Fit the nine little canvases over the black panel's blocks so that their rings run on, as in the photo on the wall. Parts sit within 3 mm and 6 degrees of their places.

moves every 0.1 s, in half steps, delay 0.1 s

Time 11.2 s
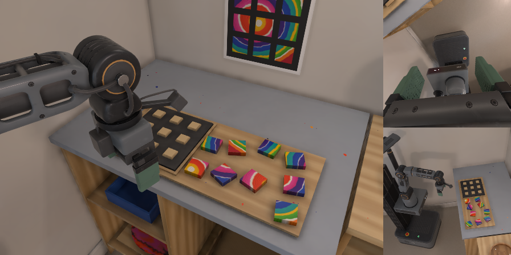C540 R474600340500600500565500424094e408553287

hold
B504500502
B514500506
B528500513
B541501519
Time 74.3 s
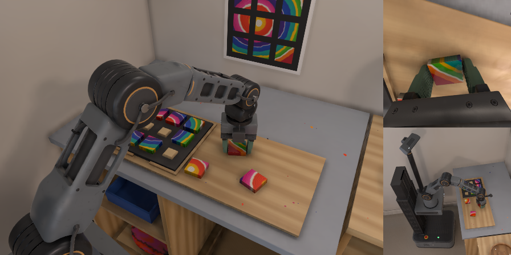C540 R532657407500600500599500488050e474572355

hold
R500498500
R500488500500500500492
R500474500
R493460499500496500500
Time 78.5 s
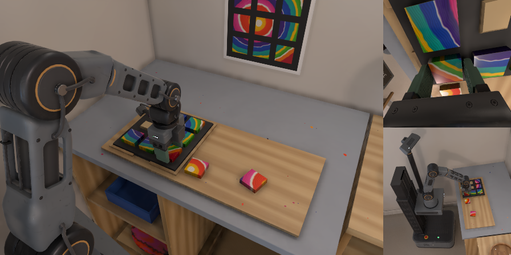C540 R483652402501600500552500585057e447556341

R534464479500498500500
R554472463498496499500
R567490453500494500500
R567504453500494500500
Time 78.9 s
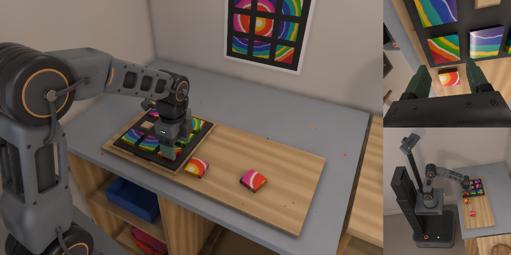C540 R492645396500600500550500587066e448555336

R554508463
R533506477
R516504490500498500500
hold
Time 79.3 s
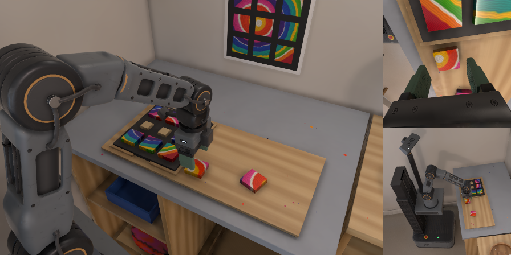C540 R502646389500600500548500588066e450555336

R500500500
hold
hold
hold
R499512502
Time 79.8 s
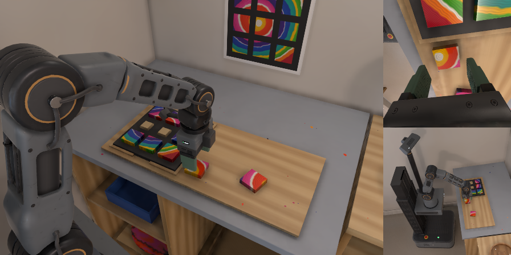C540 R502646389500600500547500588066e450555336

R499524502
R500534500
R500534500
R500532500
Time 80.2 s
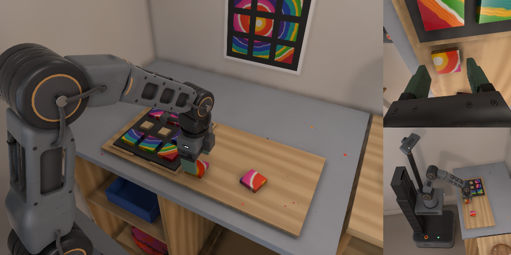C540 R502651389500600500547500588066e452556338

R500524500
R500516500
R500508500498500499478
R500504500
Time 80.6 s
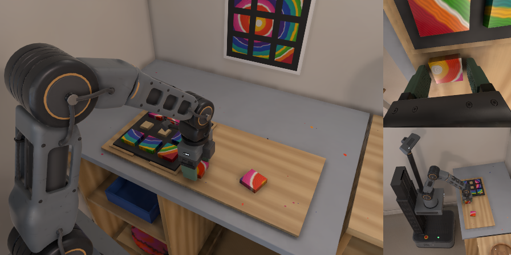C540 R502657389500600500547500588066e454557340

R500500500500500500500
hold
hold
hold
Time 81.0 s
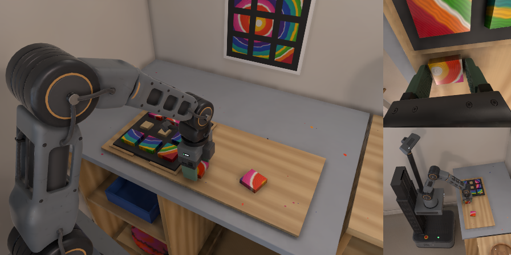C540 R502657389500600500547500588053e454557340

hold
hold
R500498500500500500492
R500488500
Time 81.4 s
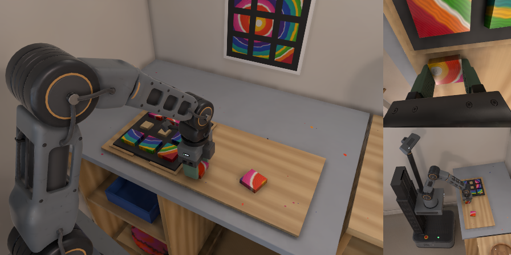C540 R502657389500600500547500588050e454557340

R500476500
R496462505500506500500
R493452512500514500500
R482452526500534500500
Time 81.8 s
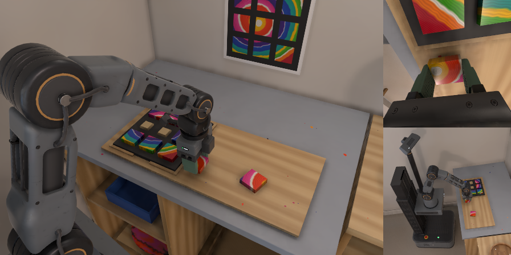C540 R501649390500600500551500586049e451556337

R472460542500554500500
R463476554500570500500
R458490564500582500500
R454500568500588500500
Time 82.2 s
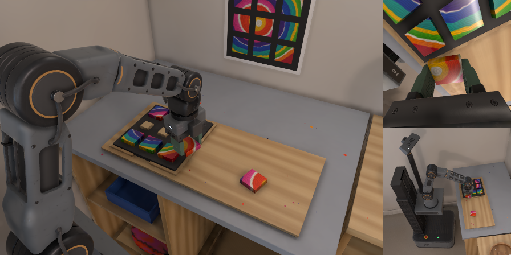C540 R494643401501600500586500551049e449556340

R454504568502586501500
R455506567502586501500
R457508565502586501500
R458510561500582500500
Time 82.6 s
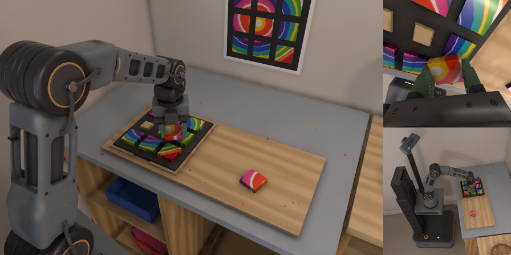C540 R484644416500600500599500490049e449558348

R461508556500574500500
R474506540502554501500
R483504525502534501500
R491502511500516500500
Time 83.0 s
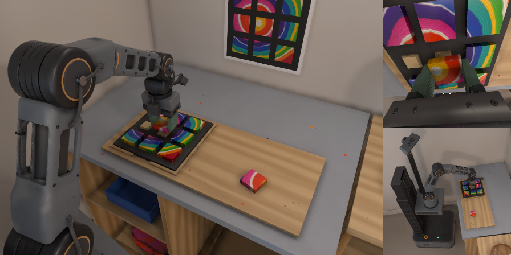C540 R478646424500600500588500452049e448561353

hold
hold
hold
R500510500
R500520500
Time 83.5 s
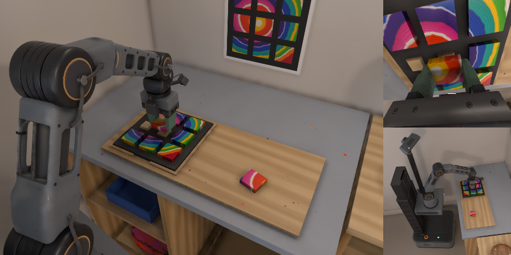C540 R478646425500600500585500448049e448561354

R500526500
R500524500
R501520498
R500516500
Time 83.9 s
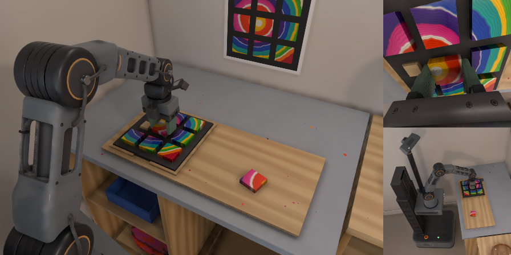C540 R478651425500600499586500448049e449562356

R500514500
R500512500
hold
R500504500
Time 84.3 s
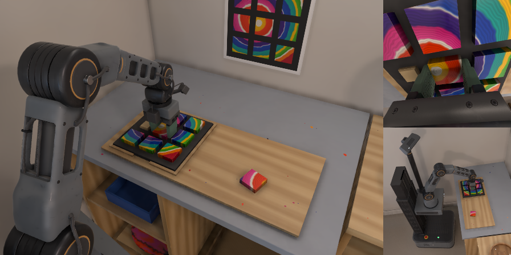C540 R478654425500600500586500448050e449563357

R500504500500500500500
hold
hold
R500500500
hold
hold
hold
R500500500500500500510
R500500500500500500507
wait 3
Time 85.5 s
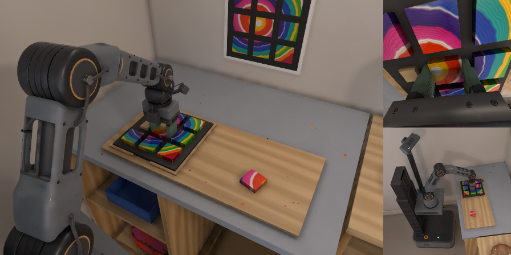C540 R478654425500600500586500448053e449563357

hold
hold
R500494500
R501486498
R507474495
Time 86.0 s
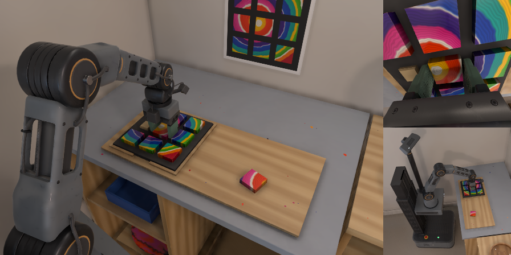C540 R478652425500600500586500448056e449562356

R513464490500502500509
R533462475500504500500
R556468458500508500500
R575480439500510500500
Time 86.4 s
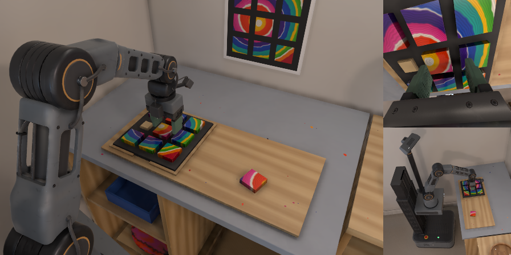C540 R483646421500600500585500447065e449561353

R587492431500512500500
R594498426500512500500
R594500426498512499500
R595500424498512499500
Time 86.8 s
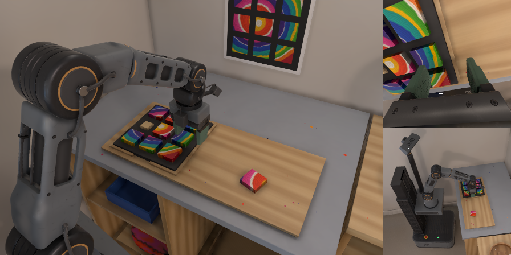C540 R504644404500600500579500438065e455559345

R595502424498512499500
R598506424500512500500
R594508426500512500500
R588510429498512499500
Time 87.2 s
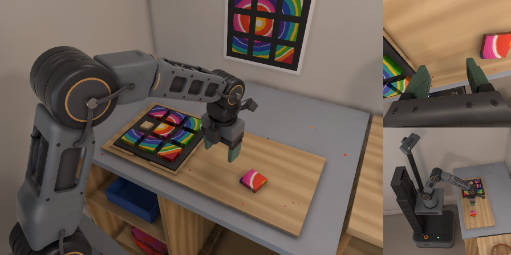C540 R524645388499600501573501432065e463560341

R583508433498512499500
R564508451498508499500
R542506469498506499500
R521502486
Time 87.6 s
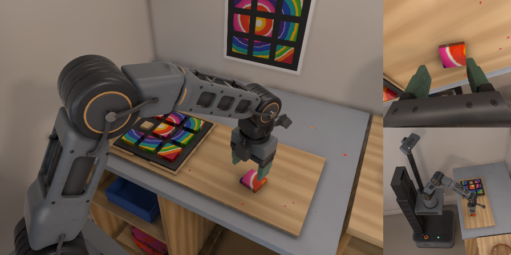C540 R538646377500600500568500427065e470563339

hold
hold
hold
hold
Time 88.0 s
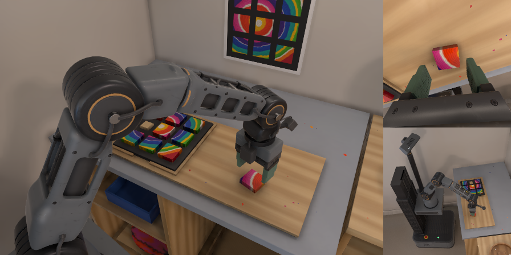C540 R539646376500600500568500427065e470563339

R498514499
R498526499
R500534500
R500534500
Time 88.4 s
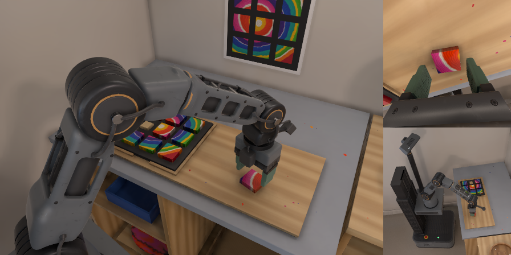C540 R539650376500600499568500427065e471564340

R500530500
R500524500
R500516500
R500510500503500500479
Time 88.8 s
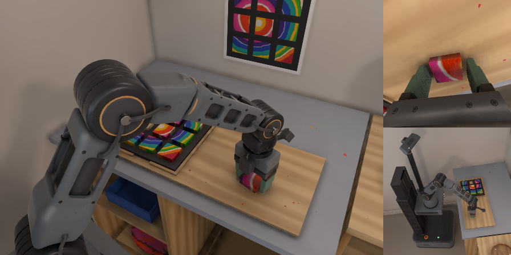C540 R539656376500600499568500427065e473565341

hold
R500500500500500500500
R500500500
hold
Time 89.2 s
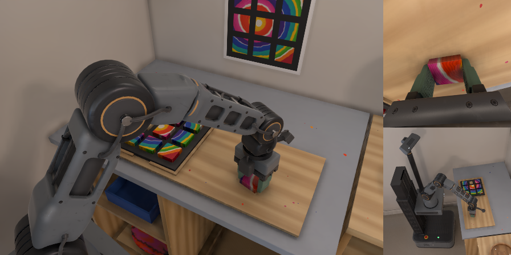C540 R539657376500600500568500427050e473565341

hold
R500498500500500500492
R500488500
R500474500
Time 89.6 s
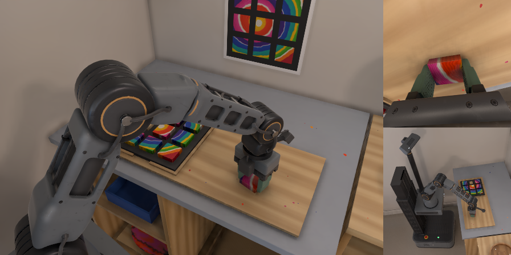C540 R539656376500600500568500427050e473565341

R493460505
R483452512500498500500
R461450530500496500500
R437458548500494500500
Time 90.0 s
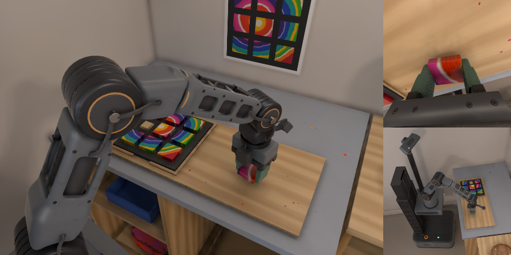C540 R534646379500600500569500428049e468562340

R418476563500490500500
R403490572499490502500
R401498575499490502500
R400500576502490501500
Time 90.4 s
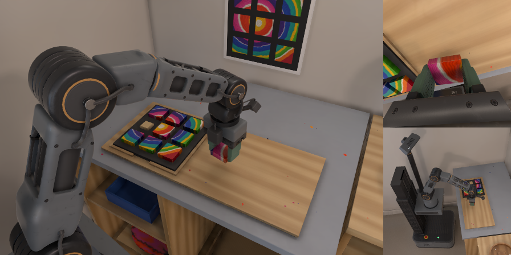C540 R515643394501600499574499433049e458559342

R400500576502488501500
R400502576502488501500
R400502576502490501500
R400504576500490500500
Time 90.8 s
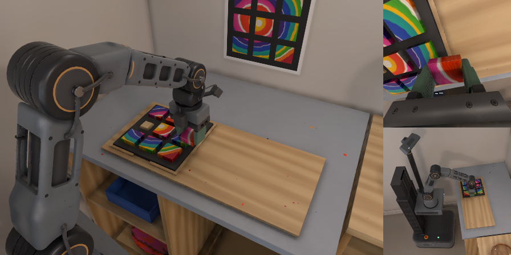C540 R496643408501600500579500438049e453558345

R398506578499490502500
R401508578500490503500
R406510571502490501500
R417510564502490501500
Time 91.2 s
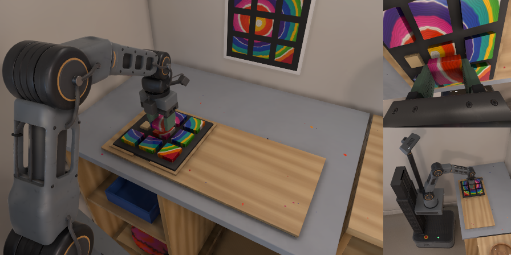C540 R475644425500600500583500444049e447560352

R439506549
R464504530502496501500
R485502513
hold
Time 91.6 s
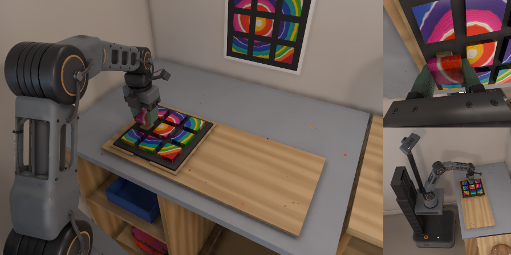C540 R463646434500600500586500448049e444562358

hold
hold
R500512500
R500524500
R500528500
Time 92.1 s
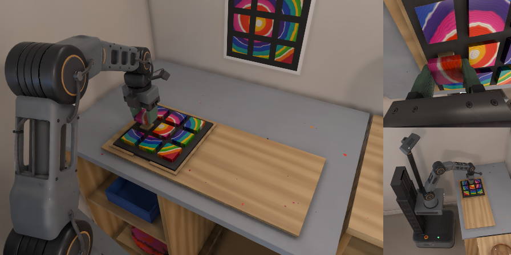C540 R463647434500600500586500448049e444563359

R500524500
R500520500
R500516500
R500514500
